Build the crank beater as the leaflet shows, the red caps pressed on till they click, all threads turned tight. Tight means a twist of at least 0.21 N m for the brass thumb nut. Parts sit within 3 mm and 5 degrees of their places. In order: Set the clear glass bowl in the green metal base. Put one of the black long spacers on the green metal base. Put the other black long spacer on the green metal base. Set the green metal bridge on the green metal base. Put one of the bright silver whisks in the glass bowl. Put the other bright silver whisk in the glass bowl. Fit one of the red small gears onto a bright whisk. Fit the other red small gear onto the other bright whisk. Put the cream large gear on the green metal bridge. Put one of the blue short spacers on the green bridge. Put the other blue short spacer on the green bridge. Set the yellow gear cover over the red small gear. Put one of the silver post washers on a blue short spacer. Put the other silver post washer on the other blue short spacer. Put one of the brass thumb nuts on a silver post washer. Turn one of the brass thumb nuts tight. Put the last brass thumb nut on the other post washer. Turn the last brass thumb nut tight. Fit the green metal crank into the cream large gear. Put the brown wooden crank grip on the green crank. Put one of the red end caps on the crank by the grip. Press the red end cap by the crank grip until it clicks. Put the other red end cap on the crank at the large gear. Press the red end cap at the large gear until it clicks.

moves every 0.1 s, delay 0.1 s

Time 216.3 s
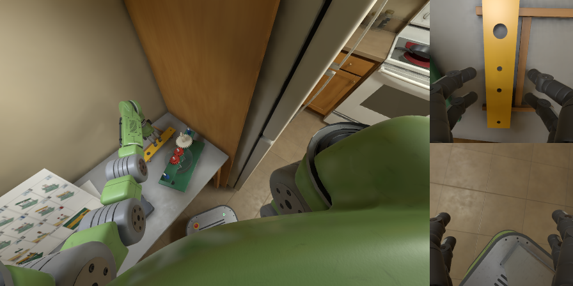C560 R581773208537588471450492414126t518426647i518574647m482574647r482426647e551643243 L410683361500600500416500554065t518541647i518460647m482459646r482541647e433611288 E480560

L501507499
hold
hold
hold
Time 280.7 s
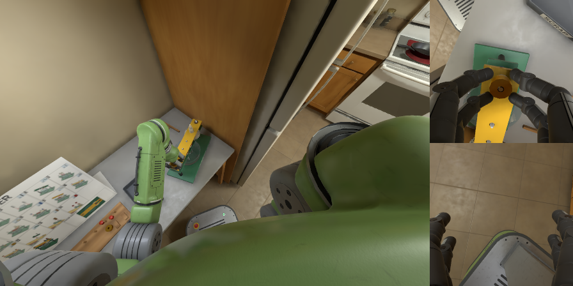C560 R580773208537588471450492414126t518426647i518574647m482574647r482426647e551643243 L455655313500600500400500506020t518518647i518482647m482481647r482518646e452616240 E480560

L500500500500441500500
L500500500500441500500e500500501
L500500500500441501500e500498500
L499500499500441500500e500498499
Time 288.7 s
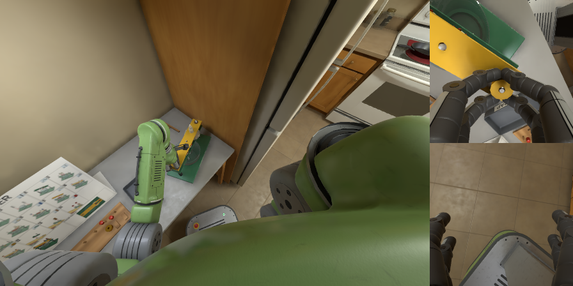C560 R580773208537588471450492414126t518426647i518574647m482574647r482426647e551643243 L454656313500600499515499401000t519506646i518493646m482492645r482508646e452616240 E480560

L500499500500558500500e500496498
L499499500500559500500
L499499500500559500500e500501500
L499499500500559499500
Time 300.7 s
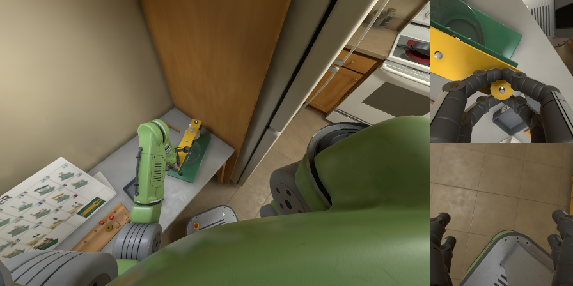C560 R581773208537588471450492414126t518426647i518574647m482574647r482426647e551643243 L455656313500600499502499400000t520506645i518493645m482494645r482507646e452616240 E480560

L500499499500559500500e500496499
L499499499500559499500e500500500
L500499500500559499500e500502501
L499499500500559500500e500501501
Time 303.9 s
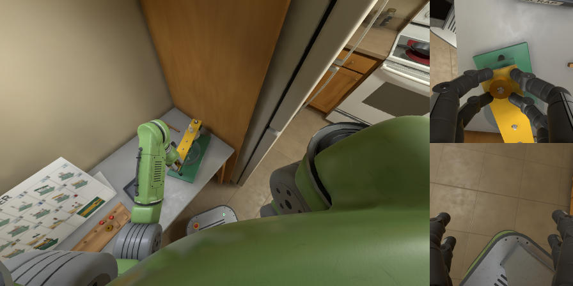C560 R580773208537588471450492414126t518426647i518574647m482574647r482426647e551643243 L454656313500600500413500549020t518518647i518482647m482482646r482518647e452616240 E480560

L500500500500441500500e500501500
L500500500500441500500e500500500
L500500500500441501500
L500500499500441500500e500500500
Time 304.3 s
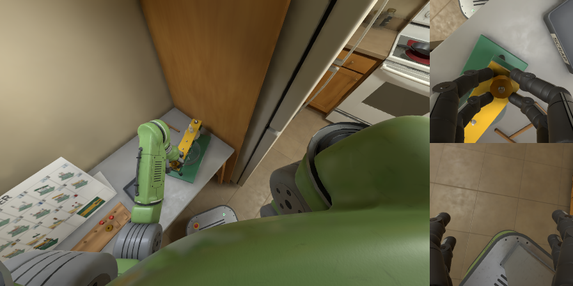C560 R580773208537588471450492414126t518426647i518574647m482574647r482426647e551643243 L455656313500600500405500469020t518518647i518482647m482482646r482518647e452616240 E480560

L500499500500441500500e500498500
L499500499500441500500e500498499
L499500500500441500500e500499500
L500500500500441500500e500500500
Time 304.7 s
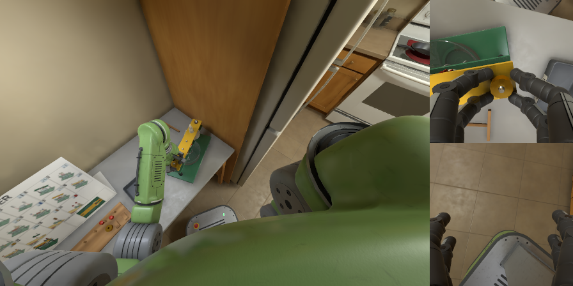C560 R580773208537588471450492414126t518426647i518574647m482574647r482426647e551643243 L454656313500600500459499409020t518518647i518482647m482482646r482518647e452616240 E480560

L500500500500441500500e500499500
L500500500500441501500
L500500499500441501500t500496500i500503500m500502500r500497500
L500499500500441500500t500494500i500505500m500505500r500495500e500509502
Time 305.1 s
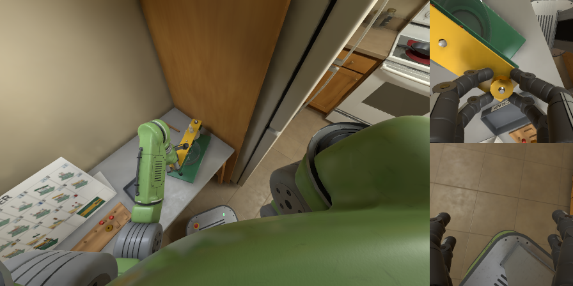C560 R580773208537588471450492414126t518426647i518574647m482574647r482426647e551643243 L454656313500600499540499408020t518518647i518482647m482482646r482518647e452617240 E480560

L500500500500445500500t500494500i500505500r500495500
L499500500500464500500t500494500i500505500m500505500r500494500
Lt500494500i500505500m500505500r500494500
Lt500500499i500505500m500505500r500494500
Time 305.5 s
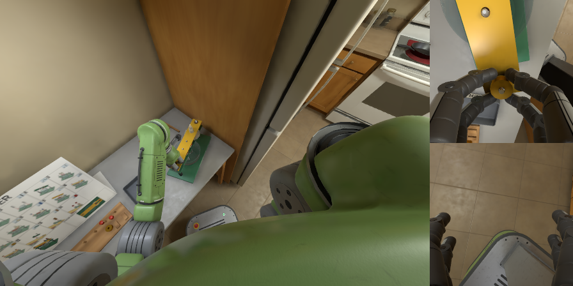C560 R580773208537588471450492414126t518426647i518574647m482574647r482426647e551643243 L454656313500600499586500450007t519511647i518488647m482487647r482512647e452620241 E480560

Li500506500m500501500r500499499
L500500500500504500500i500506500
L500500500500523500500t500497499i500503498m500504498r500494498
L500500499500543500500t500493498i500507496m500509496r500488496
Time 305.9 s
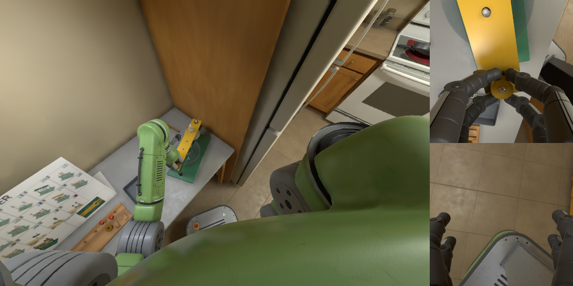C560 R581773208537588471450492414126t518426647i518574647m482574647r482426647e551643243 L454656313500600499584500446003t519511646i518492647m482488647r482512647e452620241 E480560

L500500499500555500500t500492498i500509495m500511496r500487495
L500500499500557500500e500487495
L499500500500557499500i500509496
L499500499500558499500
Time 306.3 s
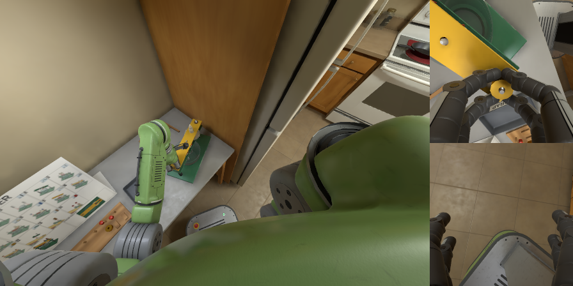C560 R580773208537588471450492414126t518426647i518574647m482574647r482426647e551643243 L454656313499600499524500403000t519506646i518492647m482491646r482509647e452617240 E480560

L499500499500558500500t499496498i500510495m500509496r500488495e500495498
L500500500500558500500t499495497i500512494m500510495r500486494
L499500500500558500500i500513494m500512495r500485494e500501500
L499500499500557499500t499495498i500514494m500511495r500485493e500503500
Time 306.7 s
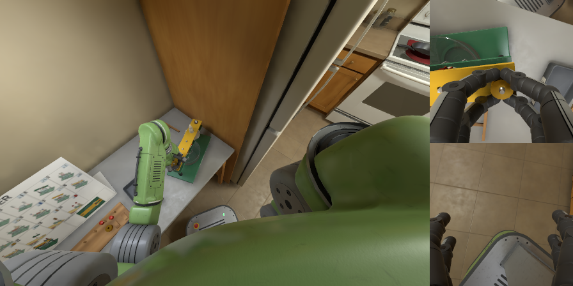C560 R580773208537588471450492414126t518426647i518574647m482574647r482426647e551643243 L455657313500600499446499416000t520504644i518491646m482493645r482509647e452613239 E480560

L499499499500557499500r500487494
L500499500500558500500m500508496e500499500
L500499500500558500500e500501500
L500499499500558500500e500502501
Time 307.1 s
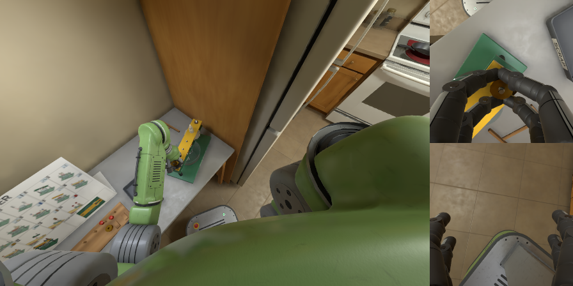C560 R581773208537588471450492414126t518426647i518574647m482574647r482426647e551643243 L455657313500600500402500480000t520502644i518492646m482498644r482506646e452614239 E480560

L499500499500558500500
L499500500500558500500i500515494r500485494e500499499
L499500500500558500500e500501500
L499500500500559500500e500503501
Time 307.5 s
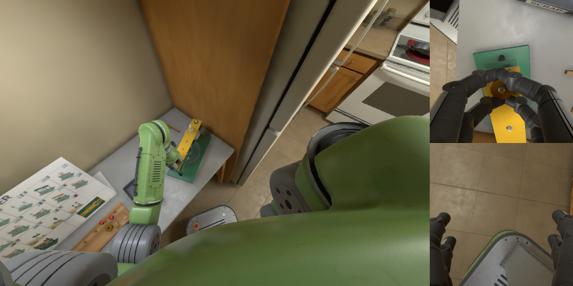C560 R580773208537588471450492414126t518426647i518574647m482574647r482426647e551643243 L454657313500600500417500556000t521499642i518491647m482500643r482509647e452614239 E480560

L499501500500559500500e500502500
L499501500499559500500t497500501i500517493m500504498r500483493e500500500
L500502500499559500500e500499500
L500502502500556499500e500501501
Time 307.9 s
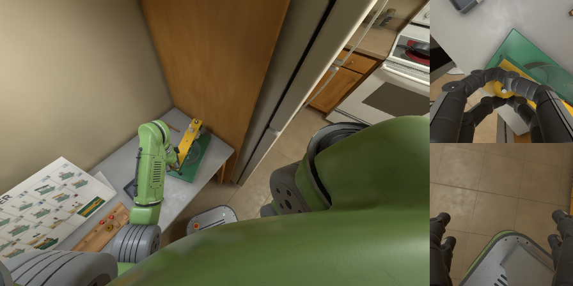C560 R580773208537588471450492414126t518426647i518574647m482574647r482426647e551643244 L454656313499600500484500599000t522495641i518488648m482501642r482510648e452614239 E480560

L500502502500537499500i500521491m500505498r500480492
L500503503499516500500
Lt498501501
hold
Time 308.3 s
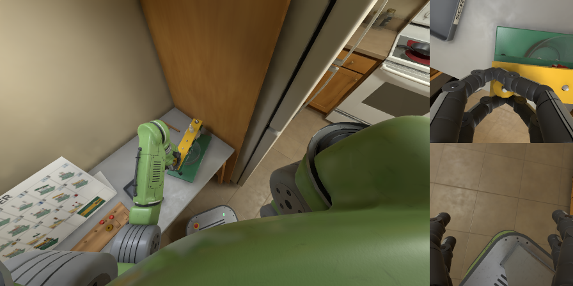C560 R581773208537588471450492414126t518426647i518574647m482574647r482426647e551643244 L454656313500600500526500597000t521496642i518489648m482500643r482509648e452614239 E480560

hold
L501503501500522500500e500502500
L501503501500543500500r500481491e500502500
L502503502500555500500e500501500
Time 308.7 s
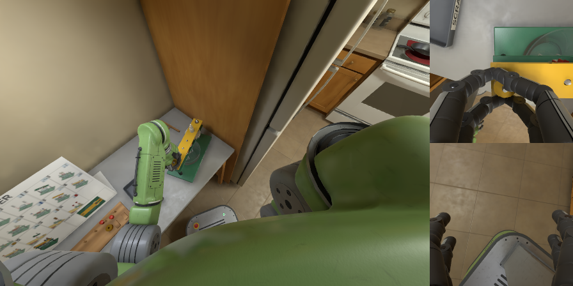C560 R581773208537588471450492414126t518426647i518574647m482574647r482426647e551643244 L454656313499600500544500590000t521495641i518488649m482500644r482508648e452614239 E480560

L502503502499553499500m500507497e500502501
L503503502499535499500t498503502
L505503503499515499500
hold
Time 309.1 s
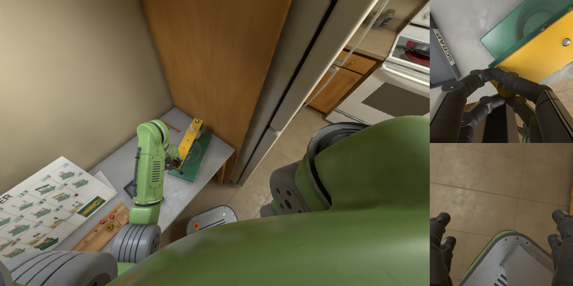C560 R581773208537588471450492414126t518426647i518574647m482574647r482426647e552643244 L454656313500600500586500551000t520496642i518488649m482499644r482508648e453614239 E480560

hold
hold
Lm500509496
L502503500499503500500
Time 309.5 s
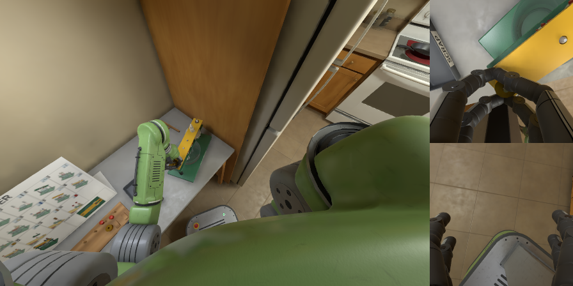C560 R581773208537588471450492414126t518426647i518574647m482574647r482426647e551643244 L454656313500600500587500550000t520496642i518489648m482498644r482506648e452614239 E480560

L502503500499516500500
L502503500500530500500e500501499
L502503500500539499500
L502503499499541499500e500501500
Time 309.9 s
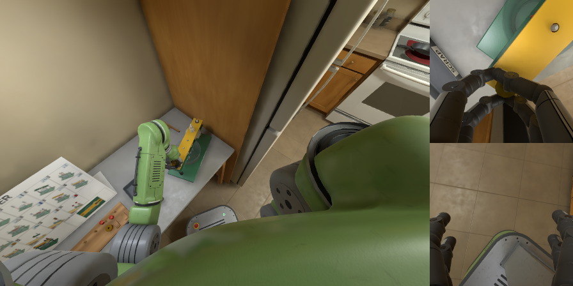C560 R581773208537588471450492414126t518426647i518574647m482574647r482426647e551643243 L454656313499600500597501524000t520495641i518488649m482498644r482509648e452613239 E480560

L503503499499541499500
L504503499499538500500
L505503498499525500500
L506503497
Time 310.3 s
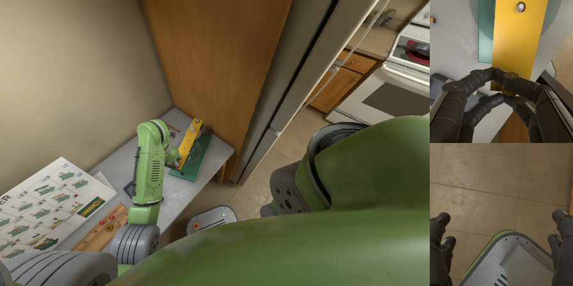C560 R581773208537588471450492414126t518426647i518574647m482574647r482426647e552643243 L454656313499600500596501471000t520495641i518488649m482498645r482508648e453612238 E480560

hold
hold
hold
hold
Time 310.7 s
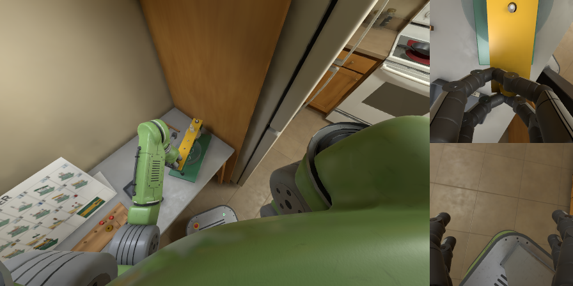C560 R581773208537588471450492414126t518426647i518574647m482574647r482426647e551643243 L454656313499600500594501467000t520495641i518488649m482498645r482508648e452612238 E480560

L503502497499479500500
L503501497499458500500t499507503i500514493m500503498r500489494
L502500497499446500500t499515504i500502496m500492500r500502497
L502500499500448500500t499520504i500493498m500486501r500512498
